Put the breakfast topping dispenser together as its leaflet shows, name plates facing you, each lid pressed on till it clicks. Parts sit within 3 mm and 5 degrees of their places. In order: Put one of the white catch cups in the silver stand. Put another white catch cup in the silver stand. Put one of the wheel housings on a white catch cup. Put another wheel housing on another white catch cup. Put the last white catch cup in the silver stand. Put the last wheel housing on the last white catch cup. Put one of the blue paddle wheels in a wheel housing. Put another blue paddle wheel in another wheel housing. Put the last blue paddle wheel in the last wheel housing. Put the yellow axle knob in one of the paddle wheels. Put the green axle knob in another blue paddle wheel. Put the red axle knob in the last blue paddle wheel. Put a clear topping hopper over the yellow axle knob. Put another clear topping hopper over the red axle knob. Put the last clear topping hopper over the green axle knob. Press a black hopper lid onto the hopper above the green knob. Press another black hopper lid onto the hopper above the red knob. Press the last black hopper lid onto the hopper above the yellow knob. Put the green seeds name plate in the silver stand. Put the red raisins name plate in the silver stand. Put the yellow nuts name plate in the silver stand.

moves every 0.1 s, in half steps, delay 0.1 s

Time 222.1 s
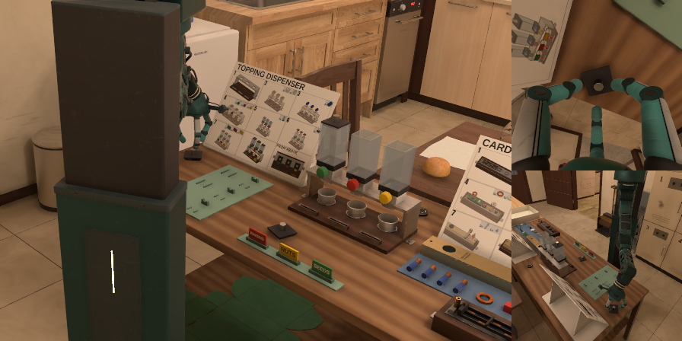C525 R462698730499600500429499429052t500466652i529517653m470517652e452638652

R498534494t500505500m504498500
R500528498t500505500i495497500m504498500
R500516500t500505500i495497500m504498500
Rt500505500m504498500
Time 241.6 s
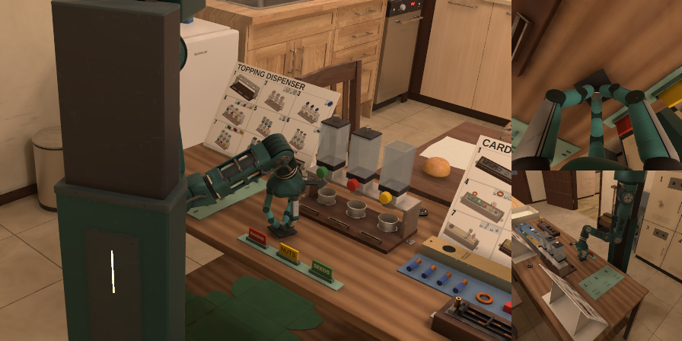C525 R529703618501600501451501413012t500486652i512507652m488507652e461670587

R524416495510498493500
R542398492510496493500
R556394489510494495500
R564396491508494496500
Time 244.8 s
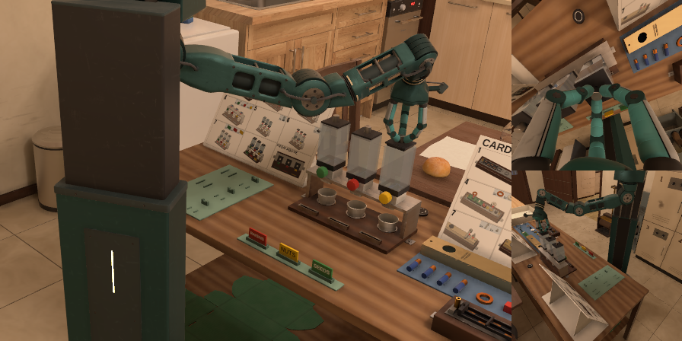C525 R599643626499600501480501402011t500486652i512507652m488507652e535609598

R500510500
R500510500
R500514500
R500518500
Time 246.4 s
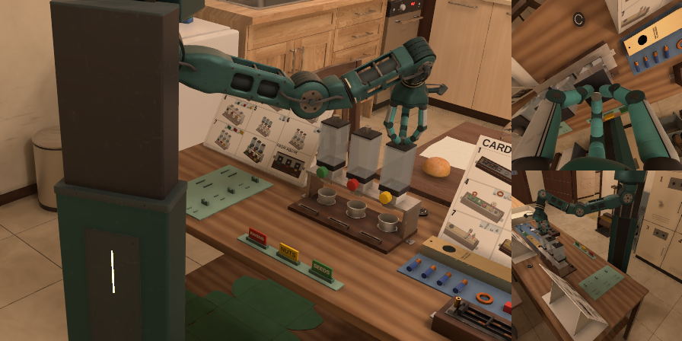C525 R599644626501600502480502402011t500486652i512507652m488507652e534610598

Rt500506497i491495496m509495496
R500506500t500499500i500500501m500500501
R500500500t500499500i501500500m499500500
R500482500500502502500t500499500i501501500m499501500
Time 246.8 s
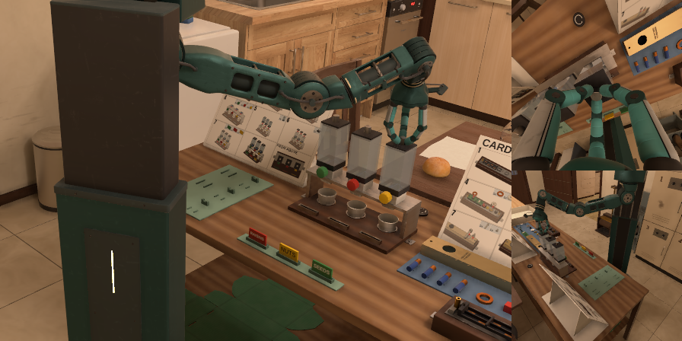C525 R599644626501600502480502402015t500484652i513508653m486508653e534610598

R500460496500506500500t500498500i502501499m499501499
R489448477502514498500t500496500i503502499m497502499
R476458453504526498500t500490500i509505500m491505500
R462492428506542500500t500486500i513508500m487508500
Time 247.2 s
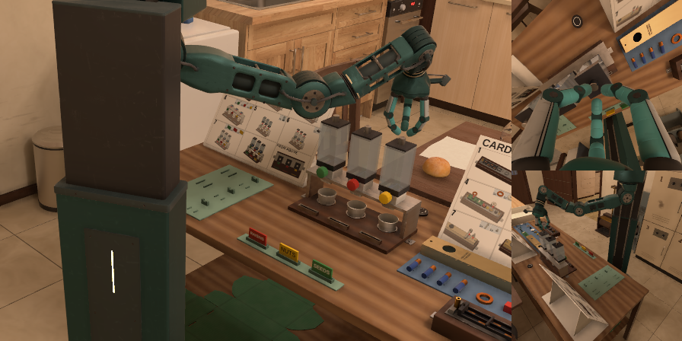C525 R597636622503600503470503405023t500479652i516509652m483510652e534612596

R457526412506552502500
R455558408506558502500m493504500
R457576410506562502500
R458586414506562502500
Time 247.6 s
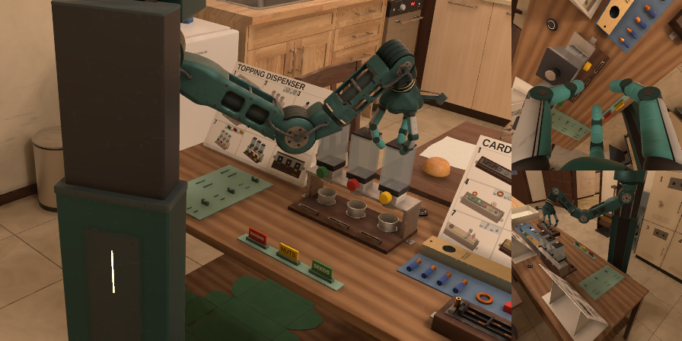C525 R588645603504600507434508425047t500468652i527516652m473516652e525633586

R460588416504560502500
R462586418504556502500
R464580422504550502500
R469562436502536502500
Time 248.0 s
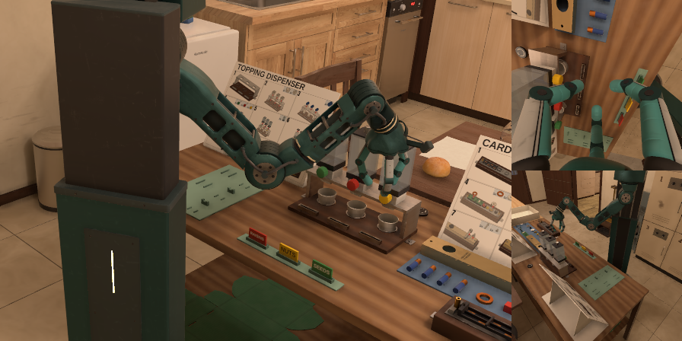C525 R580663586507599509410510458047t500468652i527516652m472516652e510649579

R476542453500524500500
R489520475498512500500
hold
R500500500
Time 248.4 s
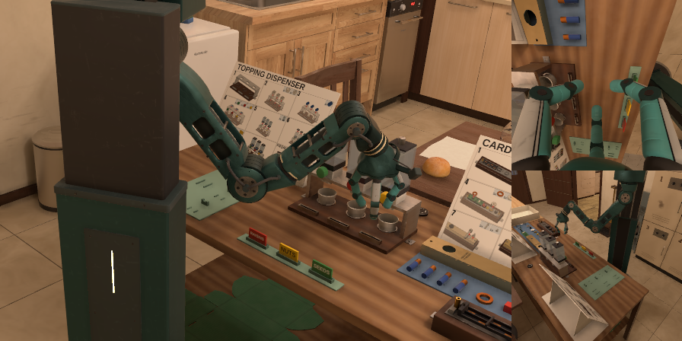C525 R577668580507599508406510468047t500468652i527516652m472516652e505653577

hold
B499500500
B491500503
B477500509
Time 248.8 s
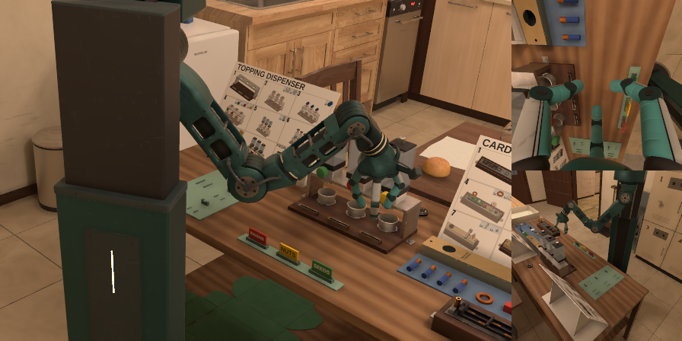C525 R577669580507599507406509468047t500468652i527516652m472516652e504653576

B462499516
B450499521
B444499523
B443499523
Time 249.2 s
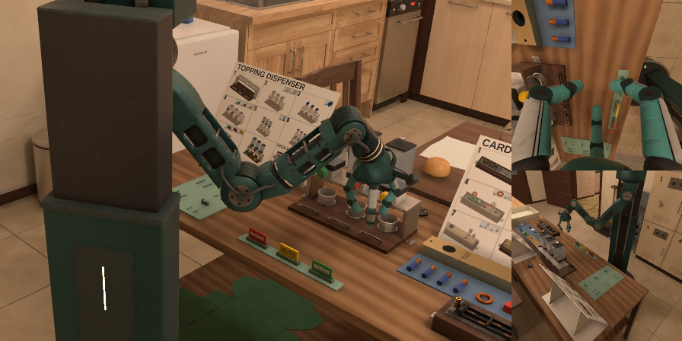C525 R571668567507599508408509463047t500468652i527516652m472516652e499653561

B449499522
B460499517
B474500510
B490500505
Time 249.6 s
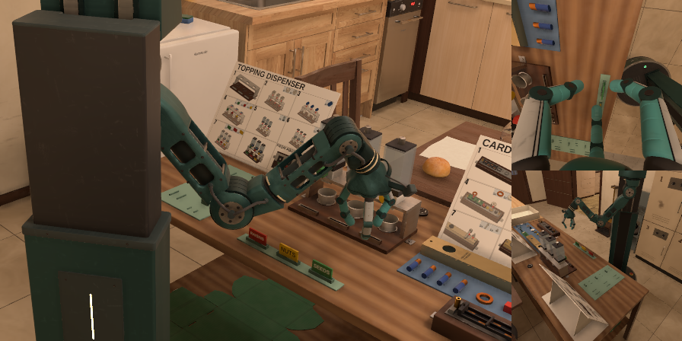C525 R567668556506599509410509458047t500468652i527516652m472516652e496653546

B502500511
B509500526
B513500544
B517501558
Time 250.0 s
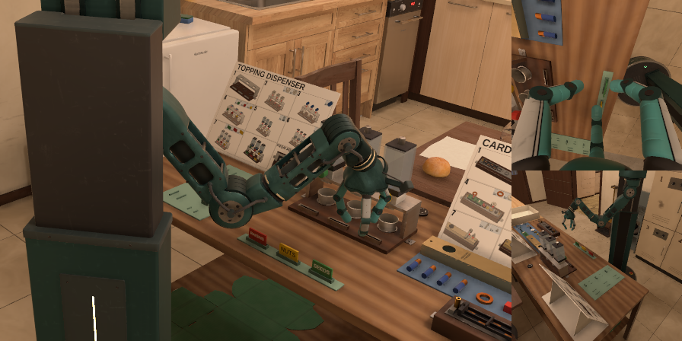C525 R566669568506599509413509452047t500468652i528516652m472516652e495653553

R498498502 B520501567
B521501571
B520501571
B518501566
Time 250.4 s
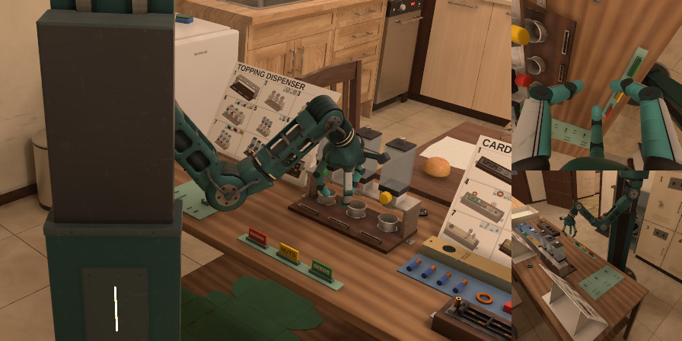C525 R555668600504599510424509436047t500468652i528516652m472516652e489653571

B516501556
B513500542
B508500526
R502500498
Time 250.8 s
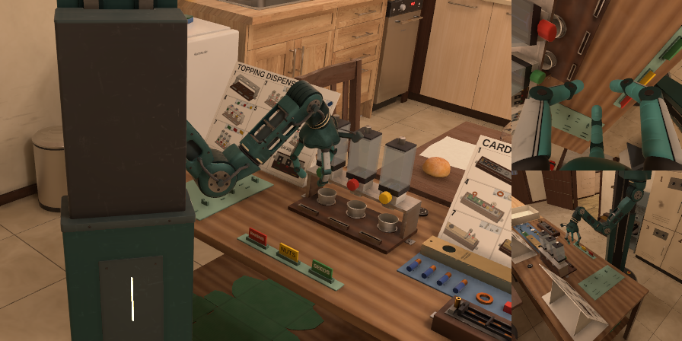C525 R545668620503599510433509426047t500468652i528516652m472516652e483653582

R504500496
hold
hold
hold
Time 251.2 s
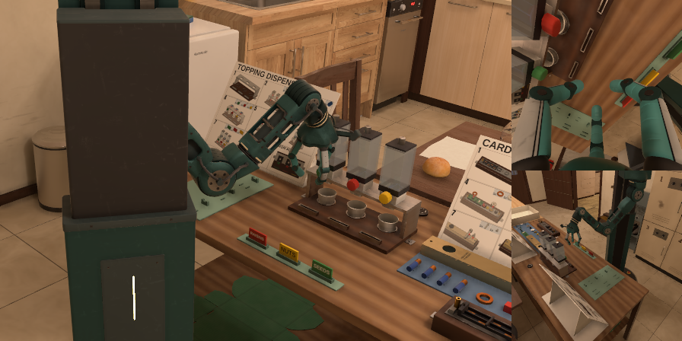C525 R546668620503599510433509426047t500468652i528516652m472516652e484653582

hold
R499506488487486489500
R499512474475472475500
R498514464464458464500
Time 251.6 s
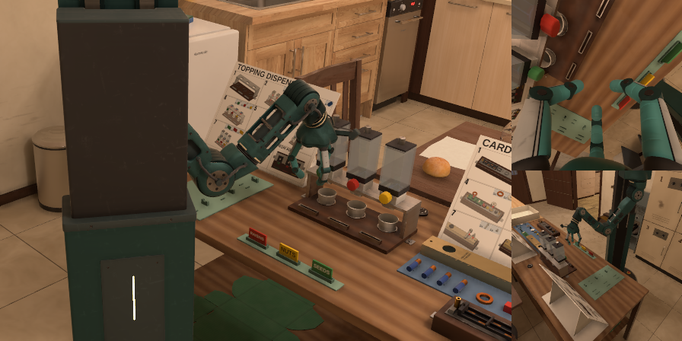C525 R546670617510599502441508420047t500468652i528516652m472516652e481654582

R496514462458450458500
R496514464454448458500
R496512464452448458500
R498510464452446458500
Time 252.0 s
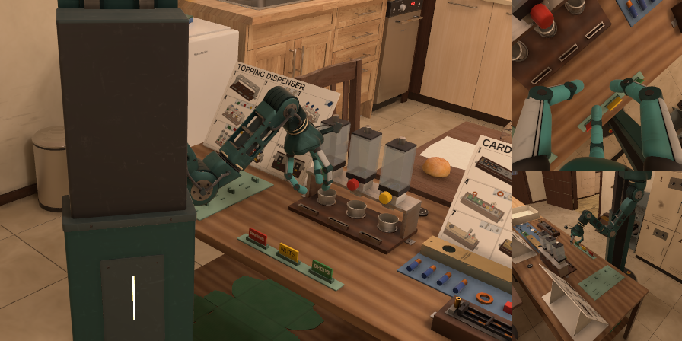C525 R546672609542589481474492404047t500468652i528516652m472516652e471661581

R498510464452446458500
R498510466452446460500
R498510466450446463500
R498510466450446463500
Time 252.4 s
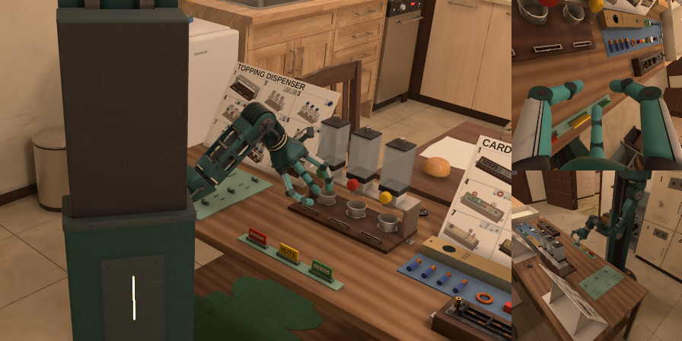C525 R547673601573564477506461408047t500468652i528516652m472516652e457667575

R500510466448446465500
R500508468448446467500
R500508468448444467500
R500508468446444467500
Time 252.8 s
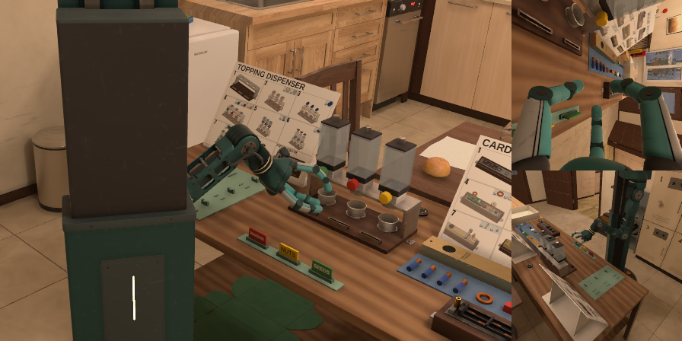C525 R547675595592537491523427436047t500468652i528516652m472516652e443670567

R500508468446444469500
R500510470444444471500
R502510470445444473500
R502508470445446473500
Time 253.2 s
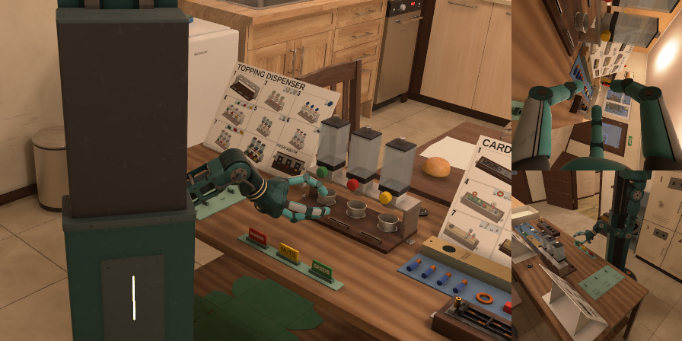C525 R547676589596519520523405479047t500468652i528516652m472516652e435670564

R502506470443446475500
R503508472443444477500
R505508472443444477500
R505508474441444479500
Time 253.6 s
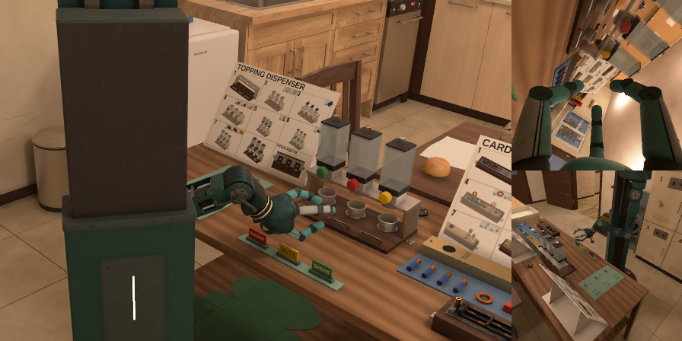C525 R548677583585517550505403525047t500468652i528516652m472516652e437670564

R505506474441446481500
R505506474441446481500
R505508476441446483500
R505510478439444483500
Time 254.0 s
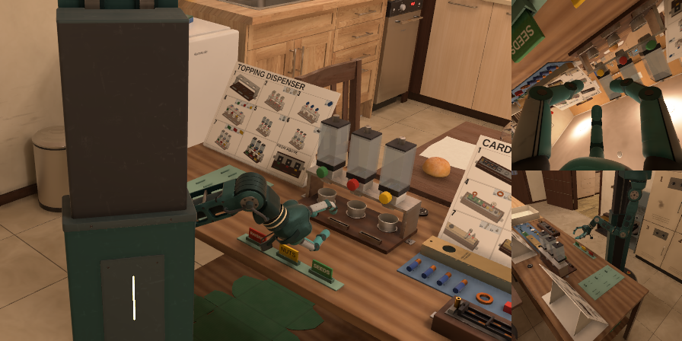C525 R548679578564533569476423559047t500468652i528516652m472516652e446670562

R505510478439446485500
R503510480439446487500
R503510482439448489500
R503510484441450491500
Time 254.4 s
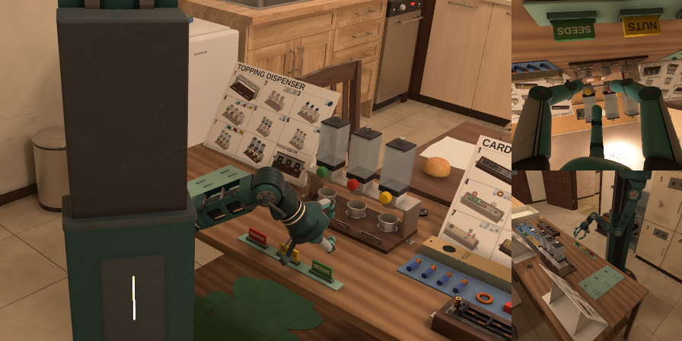C525 R548682574540559570444456570047t500468652i528516652m472516652e456668559

R503512486445452491500
R503516488446454493500
R503518490446454493500
R504518492446454495500
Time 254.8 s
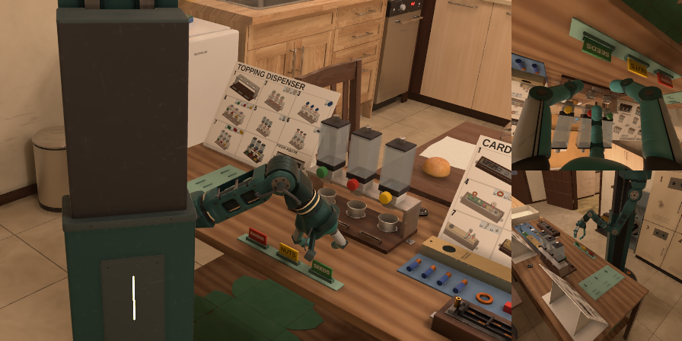C525 R549686571523582552420485558047t500468652i528516652m472516652e463666560

R502522492444454495500
R502526494446454495500
R500532496450458497500
R500534498462468498500
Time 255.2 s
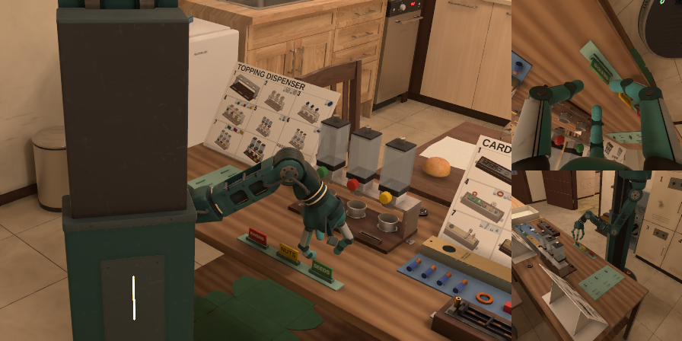C525 R549692569512597523405505530047t500468652i528516652m472516652e465665563

R498534500476482499500
R498522500490492499500
hold
hold
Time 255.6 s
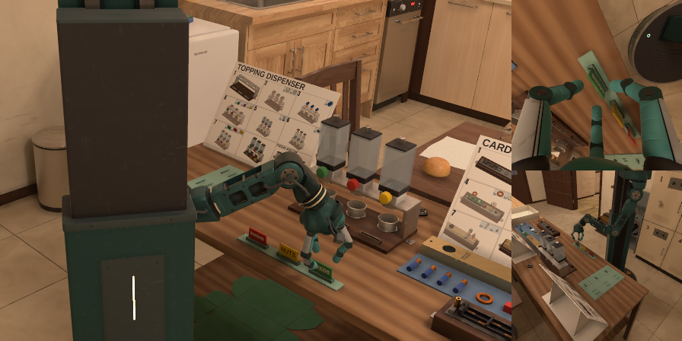C525 R548697568511599513403509521047t500468652i528516652m472516652e463666564

hold
R500500500500500500500t500499500i492495500m499500500
Ri493496502
hold
Ri492495500
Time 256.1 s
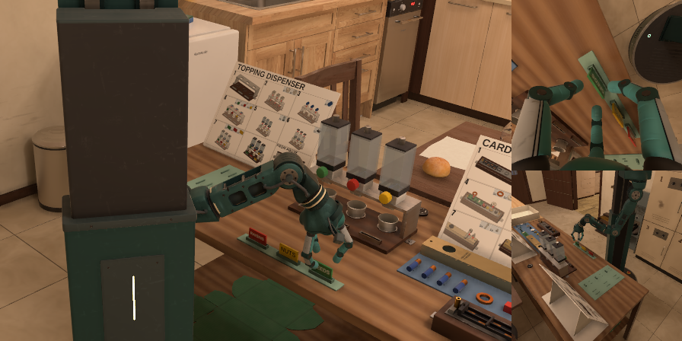C525 R548697568512598513403509521044t500467652i522513653m472516652e463666564

Ri492495499
hold
hold
hold
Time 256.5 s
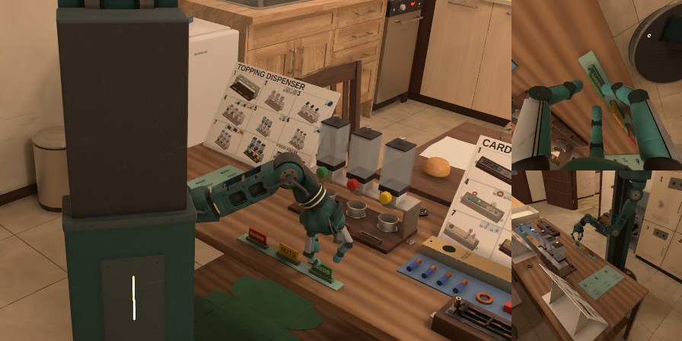C525 R548697568512598513403509521038t500467652i514508653m472516652e463666564

hold
R502514500
R504530500
R502536500
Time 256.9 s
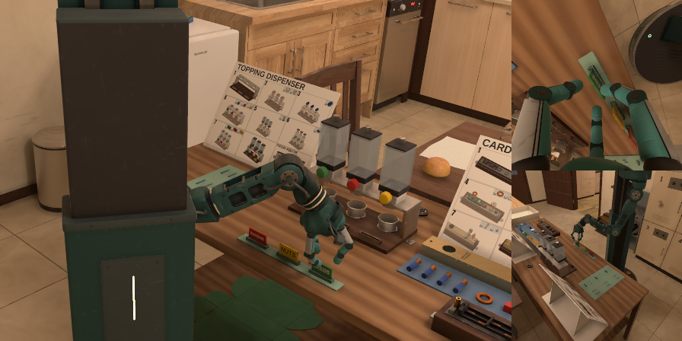C525 R549699568511598513403509521038t500467652i514508653m472516652e463666564

R500530500
R500518500
hold
R500500500
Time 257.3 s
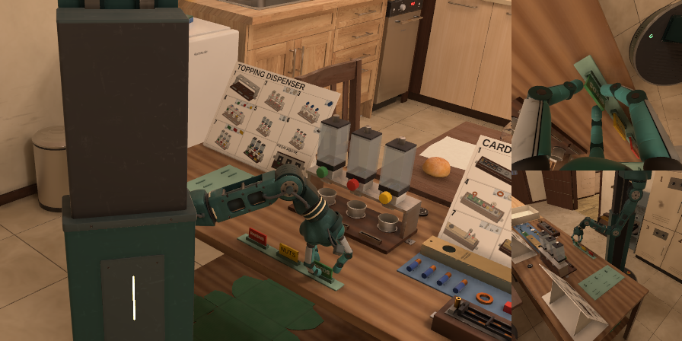C525 R549704568511598513403509521038t500467652i514508653m472516652e462666564

hold
Rt500510500i490494497m508495500
Rt500511500i488493495
Ri489493495m509495500
hold
Rt500504500i491495494m506496500
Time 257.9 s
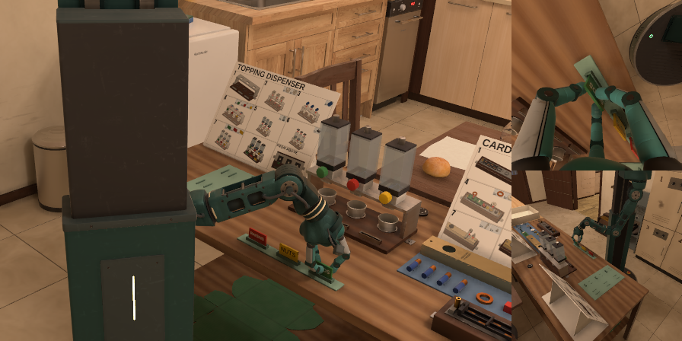C525 R549704568512598513403509521020t500476653i506503650m478512653e462666564

Rt500506500i487493491m508495499
Rt500507499i487492490m509495498
Rt500507498m509495496
Rt500506497i487492490m509495495
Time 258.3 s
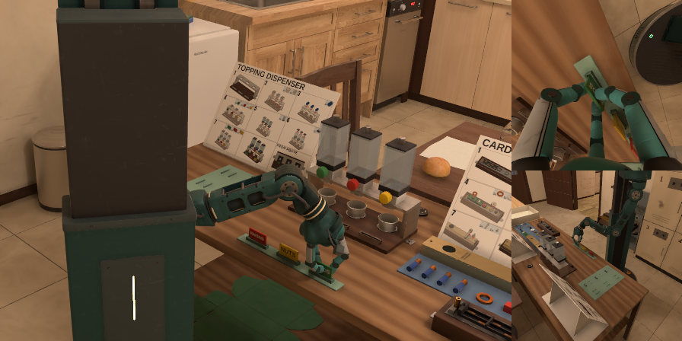C525 R549704568512598513403509521016t500479654i505503649m481511654e462666564

Rt500505496m506496496
hold
hold
hold
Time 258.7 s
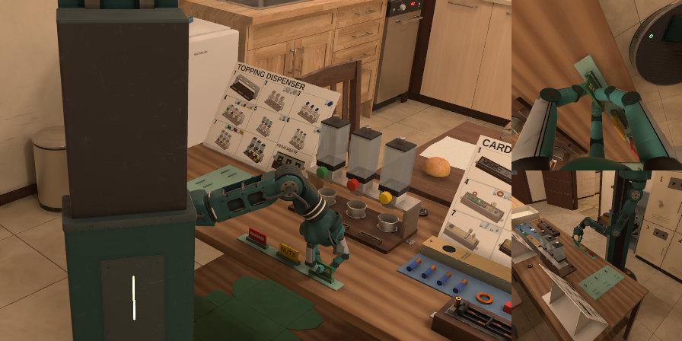C525 R549704568512598513403509521015t500479652i505503649m481511653e462666564

R500476502
R498452506
R497436526
R493436552
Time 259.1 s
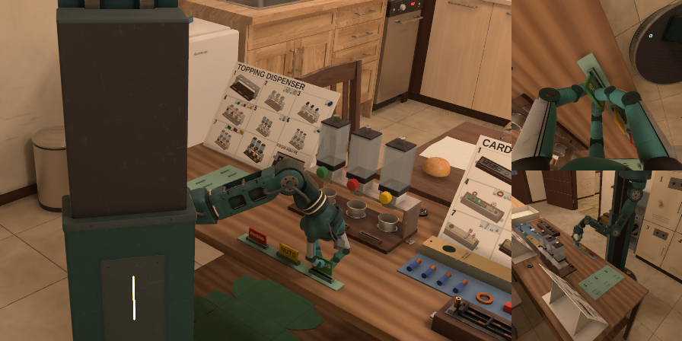C525 R549697569512598513403509521016t500479652i505503649m481511653e464665565

R492440585
R490452609
R490464623
R493476627
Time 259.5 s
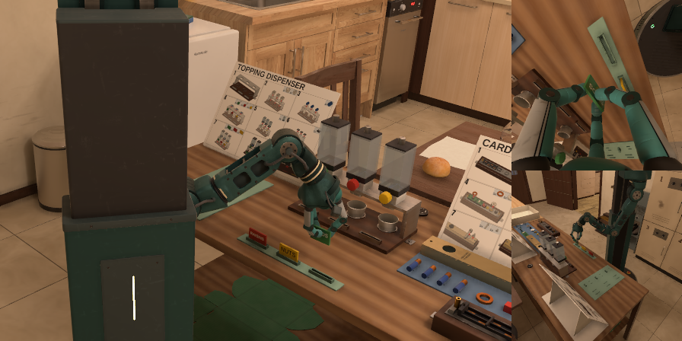C525 R547686588512598513403509521015t500479652i505503649m481511653e468663573

R495484626
R497488628
R497496628
R499504628
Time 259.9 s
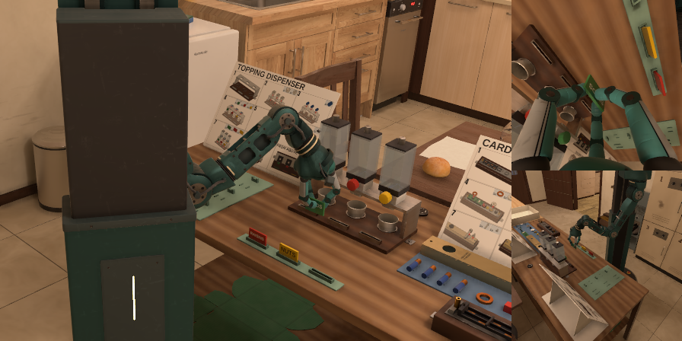C525 R546683615512599513403509521015t500479652i505503649m481511653e472659586

R500518620
R502530610
R502546580
R502554546
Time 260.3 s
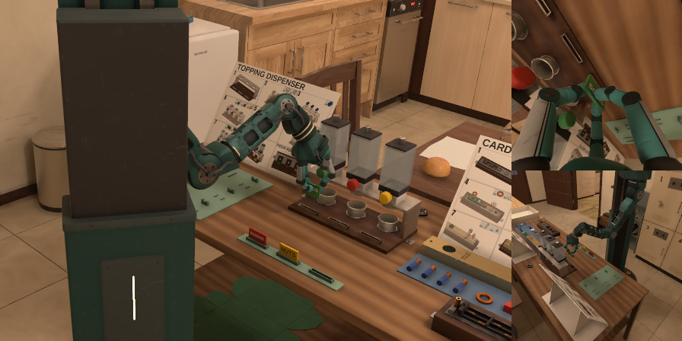C525 R547687639511599512403508521015t500479652i505503649m481511653e475653597

R501552518
R500540504
R500522498
R500508498
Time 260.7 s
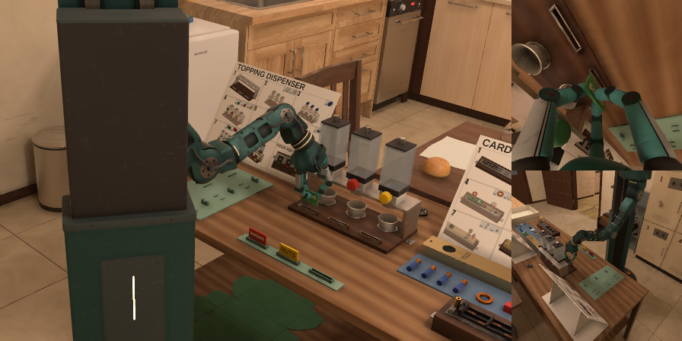C525 R547697643511599513403508521015t500479652i505503649m481511653e474654597

hold
hold
R500504500504498502500
R500506498508496502500
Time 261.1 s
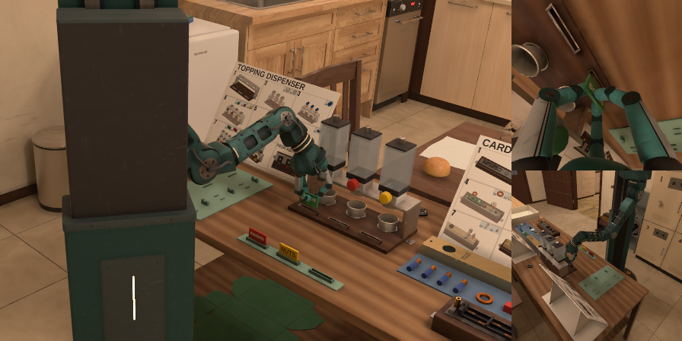C525 R547698643511598514402508521015t500479652i505503649m481511653e474654597

R500512498506498502500
R500518500
R500520500
R500518500
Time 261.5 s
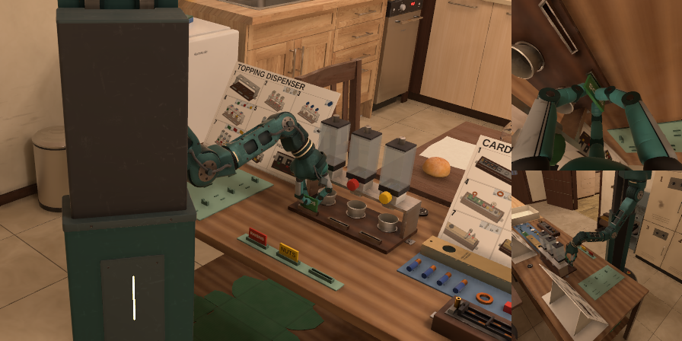C525 R547701643510598517402507520015t500479652i505503649m481511653e473655595

R500512500
hold
hold
hold
Rt500487500i509505502m492505500
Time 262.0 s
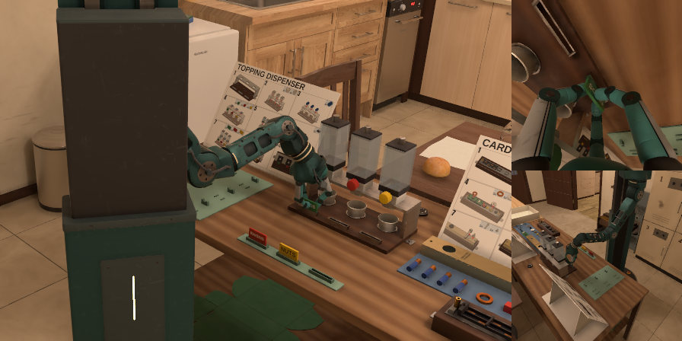C525 R547702643510598517402507520015t500479652i505503649m481511653e473655595

Rt500489499i507504501m493504499
Rt500490498i507504500m493504498
Rt500493499i510506502m492504499
Rt500498502i505503503m496503501
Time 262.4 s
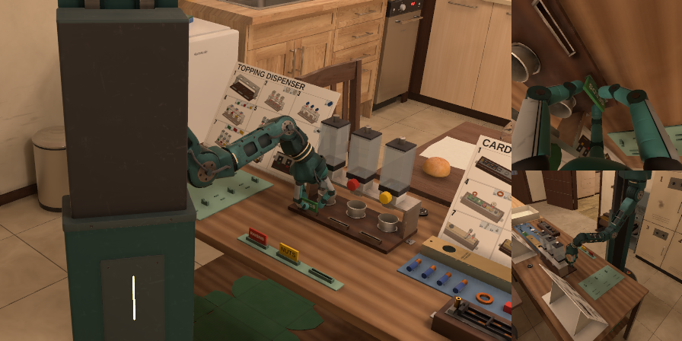C525 R547702643510598517402507520035t500467650i512507649m474515651e473655595

Ri502501503
hold
Rt500501500
hold
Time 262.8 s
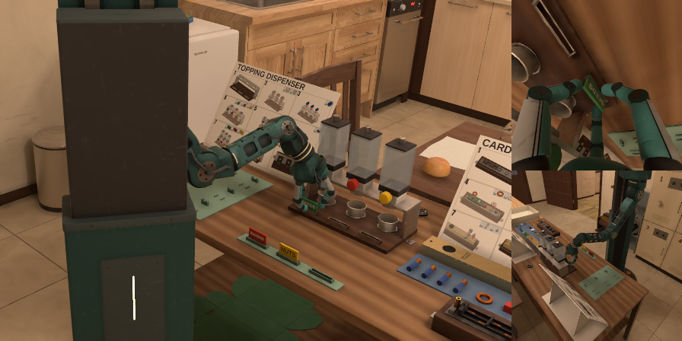C525 R547702643510598517402507520039t500467652i515508652m471517653e473655595

hold
R500474500
R496448496i499500500
R485432483
R468436464
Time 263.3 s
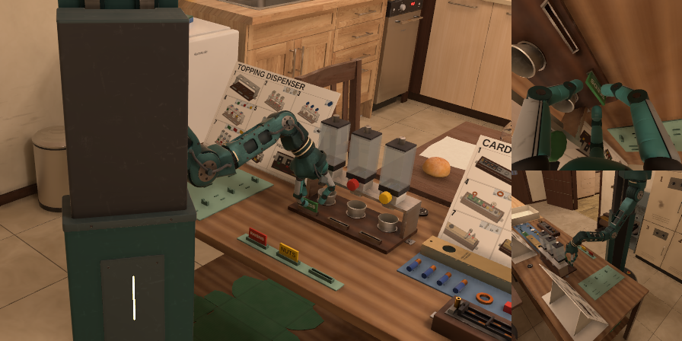C525 R546696642510598517402507520039t500467652i514508652m471517653e473655595

R447444437498500500500
R430456418496500500500
R417472404
R415486400496502500500
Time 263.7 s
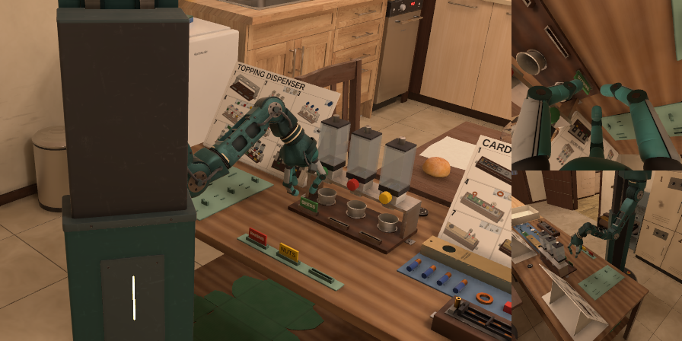C525 R535685629511598516402508520038t500467652i514508652m471517653e464662586

R415502398
R417518402
R430538418
R447550437496502502500
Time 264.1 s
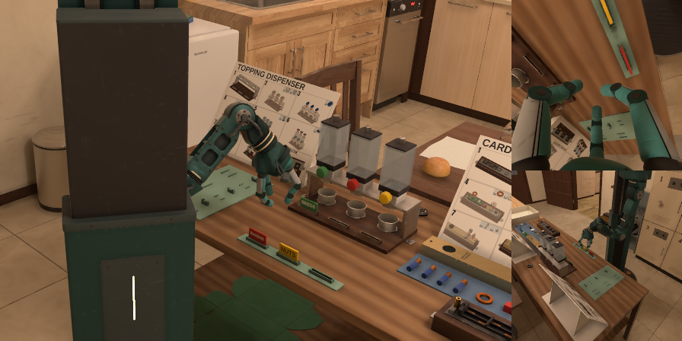C525 R517686609512598515403509521038t500467652i514508652m471517653e447669572

R468554464
R487548485498500500500
R498530496
R500512500
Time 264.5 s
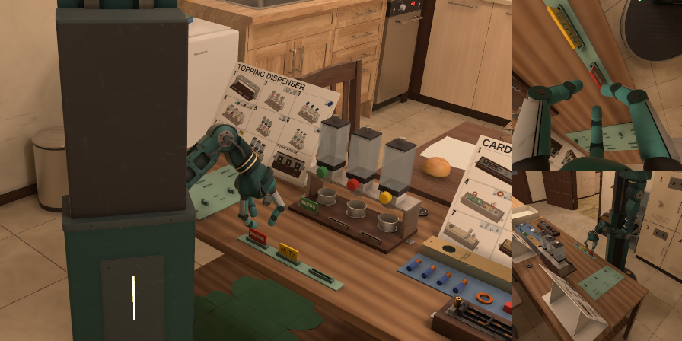C525 R511696602511598513403508521038t500467652i514508652m471517653e438670566

hold
hold
R500514500
R500528500500502500500
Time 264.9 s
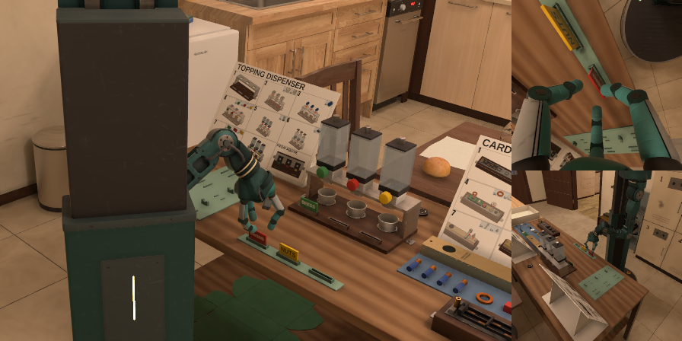C525 R511697602512598513403509521038t500467652i514508652m471517653e438670565

R500534498
R500530500
R500518500
hold
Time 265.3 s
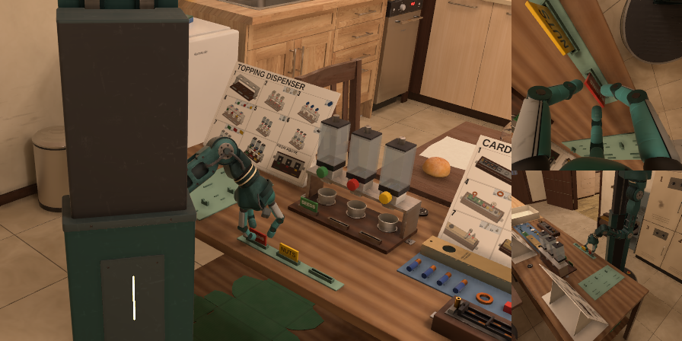C525 R511703602511599513403508522038t500467652i514508652m471517653e436670564

hold
Rt500510500i491495498m509495500
Rt500512500i489494496
Rt500510500i489493495m509495499
Ri493496496
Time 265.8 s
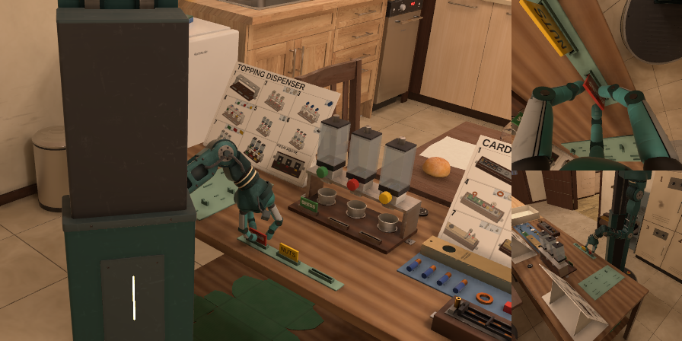C525 R511703602512598513403509522022t500476652i507504650m478513653e436670564

Rt500503500i491495494m505497499
Rt500503500i488493492m507496499
Rt500504499i487493491m508495499
Rt500505499m509495499
